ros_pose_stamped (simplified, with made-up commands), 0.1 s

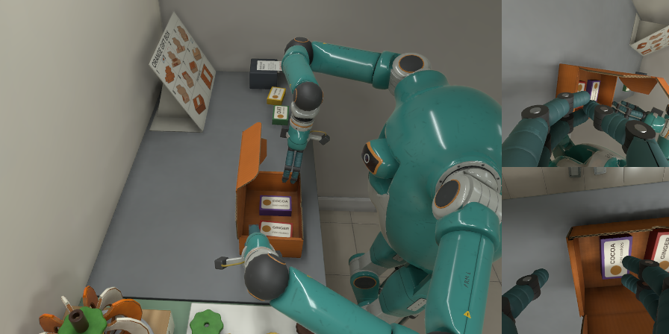R 371 -61 118, 13 0 -99, 5 100 1, 84, tips 0 -51 146, 12 50 147, -12 50 147. L 461 266 185, 12 -76 -64, 10 -63 77, 0, tips 0 6 145, 12 -3 146, -12 -3 146. Base. Camera 442 827 920, 3 -74 -67, -100 -5 0
right_pose: {position: {x: 0.3714, y: -0.0615, z: 0.1179}, orientation: {x: 0.025, y: 0.998, z: 0.003, w: 0.065}}
right_gripper: {position: 0.0838}
right_thumb: {thumb_x: 0.0000, thumb_y: -0.0512, thumb_z: 0.1457}
right_index: {index_x: 0.0115, index_y: 0.0496, index_z: 0.1465}
right_middle: {middle_x: -0.0115, middle_y: 0.0497, middle_z: 0.1469}
left_pose: {position: {x: 0.4605, y: 0.2661, z: 0.1845}, orientation: {x: 0.902, y: 0.070, z: 0.032, w: 0.424}}
left_gripper: {position: 0.0000}
left_thumb: {thumb_x: 0.0000, thumb_y: 0.0063, thumb_z: 0.1451}
left_index: {index_x: 0.0115, index_y: -0.0031, index_z: 0.1461}
left_middle: {middle_x: -0.0115, middle_y: -0.0029, middle_z: 0.1464}
base: {forward: 0.0000, left: 0.0000, turn_left: 0.000}

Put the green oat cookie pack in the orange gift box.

right_pose: {position: {x: 0.3693, y: -0.1204, z: 0.1183}, orientation: {x: 0.085, y: 0.995, z: -0.003, w: 0.061}}
right_gripper: {position: 0.0845}
right_thumb: {thumb_x: 0.0000, thumb_y: -0.0514, thumb_z: 0.1456}
right_index: {index_x: 0.0115, index_y: 0.0499, index_z: 0.1469}
right_middle: {middle_x: -0.0115, middle_y: 0.0501, middle_z: 0.1469}
left_pose: {position: {x: 0.4607, y: 0.2661, z: 0.1846}, orientation: {x: 0.902, y: 0.070, z: 0.032, w: 0.424}}
left_thumb: {thumb_x: 0.0000, thumb_y: 0.0046, thumb_z: 0.1444}
left_index: {index_x: 0.0115, index_y: -0.0013, index_z: 0.1460}
left_middle: {middle_x: -0.0115, middle_y: -0.0015, middle_z: 0.1459}
